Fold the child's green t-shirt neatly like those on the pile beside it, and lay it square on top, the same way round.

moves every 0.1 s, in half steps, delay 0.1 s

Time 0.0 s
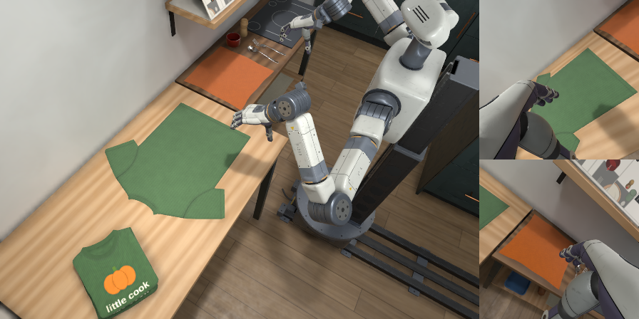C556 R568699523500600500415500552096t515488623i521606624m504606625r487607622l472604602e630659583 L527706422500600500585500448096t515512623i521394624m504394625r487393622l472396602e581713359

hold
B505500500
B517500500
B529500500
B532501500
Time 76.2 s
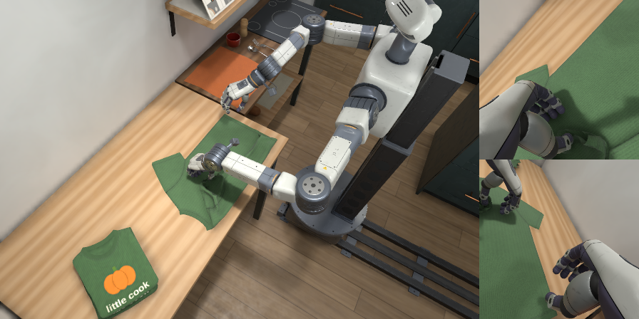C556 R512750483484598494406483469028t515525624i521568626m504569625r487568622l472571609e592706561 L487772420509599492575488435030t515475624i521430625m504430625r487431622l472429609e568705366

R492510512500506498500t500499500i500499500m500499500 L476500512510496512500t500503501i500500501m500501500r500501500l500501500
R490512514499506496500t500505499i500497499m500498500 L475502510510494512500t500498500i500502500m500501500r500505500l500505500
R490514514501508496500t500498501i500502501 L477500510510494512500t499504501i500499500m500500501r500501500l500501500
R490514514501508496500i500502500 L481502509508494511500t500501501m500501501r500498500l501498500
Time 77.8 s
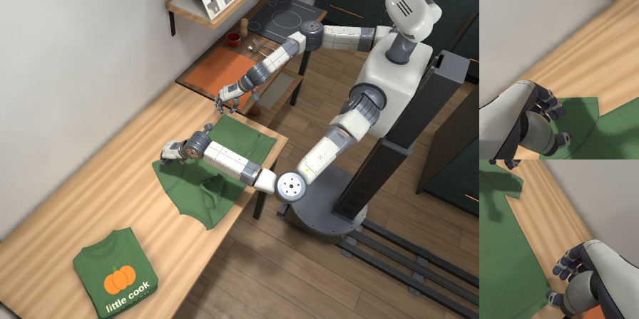C556 R505764494494600499400494494025t515527624i521567625m504566625r487567622l472570609e591711555 L456764430497600502589504455025t515473625i521433625m504433626r487433622l473431609e552727386

R497520505500508498500 L447514513498488500500
R497518505502508498500 L453520512498490500500
R499516504501506496500 L459520511500490500500
R498514502500506498500 L467520508500490500500
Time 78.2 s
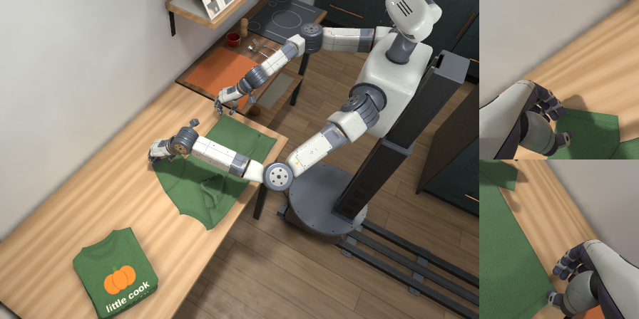C556 R505768495496600500400496499025t515527624i521567625m504566625r487567622l472570609e590712554 L447767432497600501592503462025t515473625i521433625m504433626r487433622l473431609e547729394

R498512502500504498500 L475516506498492500500
L487510504
hold
hold
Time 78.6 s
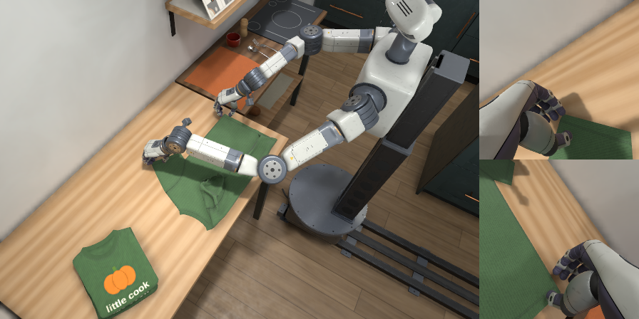C556 R504770495498600500400498502025t515527624i521567625m504566625r487567622l472570609e590713553 L442770434498600500594502467025t515473625i521433625m504433626r487433622l473431609e543730401

L500498498
hold
R500504502 L498504498
R500514500 L498516498502500500500
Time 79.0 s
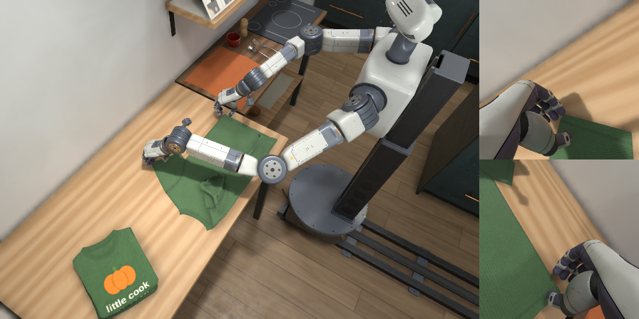C556 R505770495498600500400498502025t515527624i521567625m504566625r487567622l472570609e590713553 L442770433497600500594503467025t515473625i521433625m504433626r487433622l473431609e543730401

R500526500 L496526499
R500532500 L496532499
R500528500500502500500 L496528501
R502518500 L498520500
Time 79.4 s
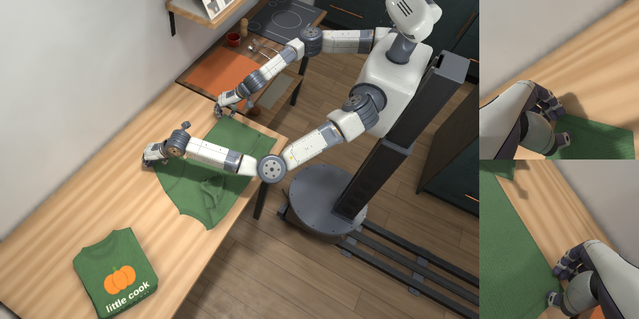C556 R505774496498600500400498502025t515527624i521567625m504566625r487567622l472570609e591715552 L441774433497600501594503467025t515473625i521433625m504433626r487433622l473431609e543731402

R500510500 L500512500
R500508500
hold
Lt500501500
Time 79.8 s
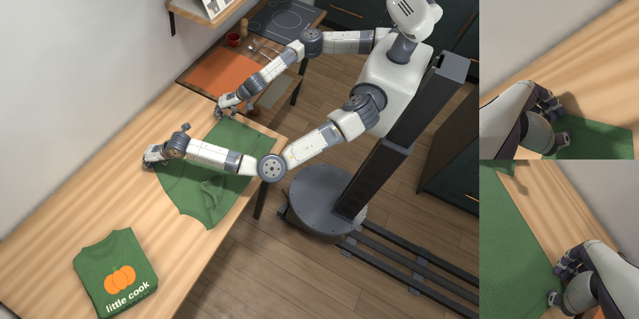C556 R505776495498600500400498503023t515528624i521567625m504566625r487567622l472570609e591716551 L441776433497600501594503467025t515473624i521433625m504433626r487433622l473431609e543732403

L498510498
hold
Rt501498500 Lt500501500
Rt501498501 Lm500500499
Lt500501500
Rt501497501
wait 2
Rt501504500i500496500m500495500r500495500l500495500 L500510500t500497500i500504500m500504500r500506500l500504500
R500508500t500504500 L502510500t500496500
R502508500t500504500m500495500r500495500l500495500 L504510497i500504500m500504500r500506500l500504500
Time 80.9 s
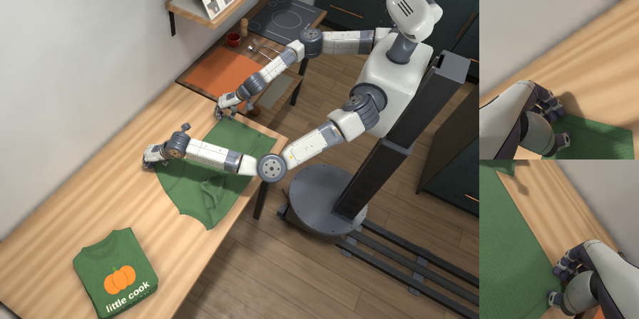C556 R505776495498600500400498503019t514529624i521564625m504563625r487564622l472566609e591716551 L441776433497600501594503467021t515472624i521436625m504436625r487437622l473433609e543732403

R502508502t501504500i500496500m500495500r500495500l500495500 Lt500496500i500504500m500504500r500506500l500504500
R502506502t501504500i500496500m500495500r500495500l500495500 L502510498t500497500i500504500m500504500r500506500l500504500
R502508502t501504500i500496500m500495500r500495500l500495500 L504510497t500497500i500504500m500504500r500506500l500504500
R502508500t500504500i500496500m500495500r500495500l500495500 L504510497t500496500i500504500m500504500r500506500l500504500
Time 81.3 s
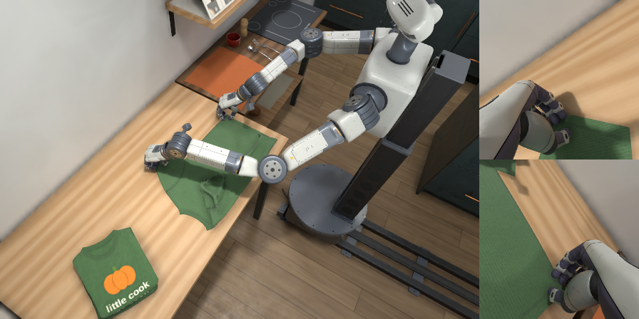C556 R506776495498600500400498503010t515533624i521560625m504557625r487558622l472560609e591716552 L442776433497600501594503467012t515468624i521440625m504441625r487444622l473438609e544732402

R502508502t500505500i500496500m500495500r500495500l500495500 L504510497t500496500i500504500m500504500r500506500l500504500
R502508502t500505500i500495500m500495500r500494500l501495500 Lt500496500i500505500m500504500r500506500l500504500
Rt501505500i500495500m500495500r500494500l501495500 Lt500496500i500505500m500505500r500505499l500504500
Rt501505500i500495500m500494500r500494500l500495500 L500512500t500496500i500505500m500505500l500504500
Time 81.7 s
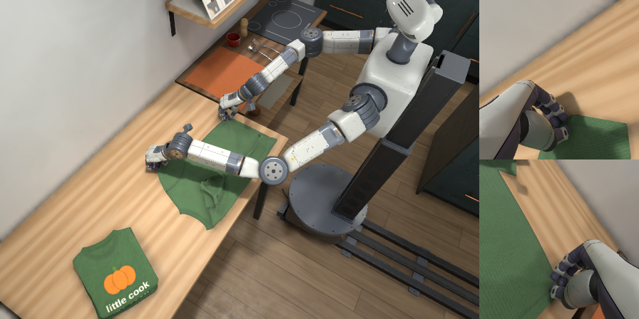C556 R507776495497600500400497503001t514537625i521555626m504552626r487551622l473554609e591716553 L442776433497600501594503467003t515464624i521445625m504446625r487451622l472443609e545732401

Rt501506500i500494500l500495500 Lt500496500i500505500m500505500l500504500
R498508502t500502499i500494499 L500510498t500495500i500505499m500505500l500504500
R498508502t500504498i500494498m500497498 Lt500495500i500505499m500505500l500505500
Rt502517494i499491496m500493496 Lt500494500i500504499
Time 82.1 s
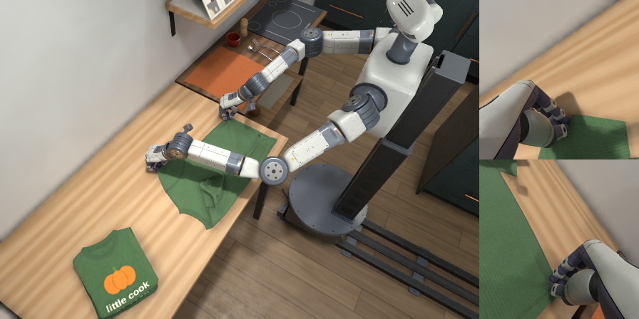C556 R507776495497600500400497503000t515536625i521552626m504550627r487547622l472549609e591716553 L442776433497600501594503467000t515461625i521451625m504452626r487453621l472448609e545732401

Rt503529489i498487494m501491495 L500512500t500493499
Rt504535484i498483492m501489494 Lt500492499
Lt501489496i499506498m500503498
Lt503478491i499512496m501506497
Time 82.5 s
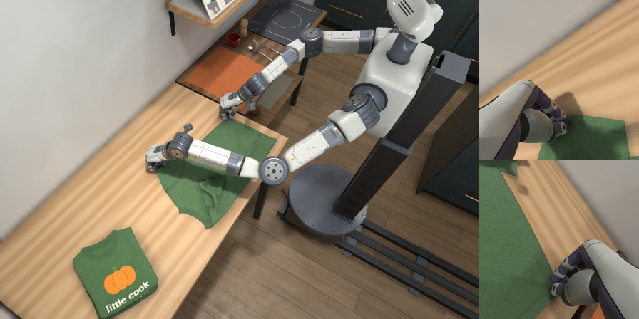C556 R507776495497600500400497503000t515539625i521553626m502548625r487547622l472549609e591716553 L443776433497600501594503467000t514459626i521451625m504453626r487453621l472451609e545732401

Lt504469484i498517492m501508495
Lt505469485m501508496
hold
Lt504473486
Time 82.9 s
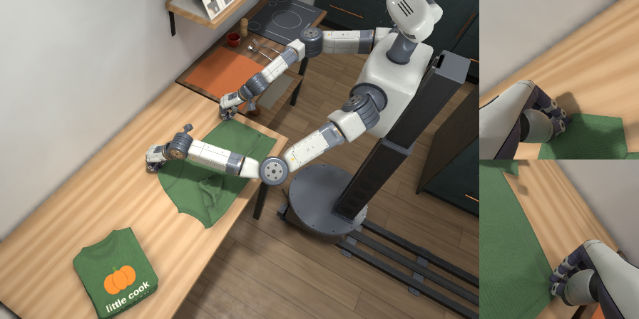C556 R507776495497600500400497503000t515539625i521553626m502548625r487547622l472549609e591716553 L443776433497600501594503467000t514454624i522450626m505454625r487453621l472451609e545732401

hold
R498504502 L500506498500500500500
R496496503502500502500 L502496498500500502500
R496490503503500504500 L504484497503500504500
R498484500503500506500 L503468495505500505500
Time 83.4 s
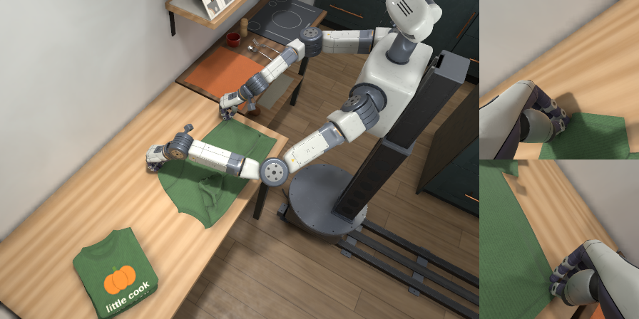C556 R506775495496600501400496502000t515539625i521553626m502548625r487547622l472549609e591716554 L443775432496600502594505467000t514454624i522449626m505454625r487453621l472451609e546732399

R504480499503500506500 L507454495506500509500
R508478497503500506500 L513446494506500511500
R508478497503500508500 L519442491506500511500
R509476494505500507500 L522440486508500511500
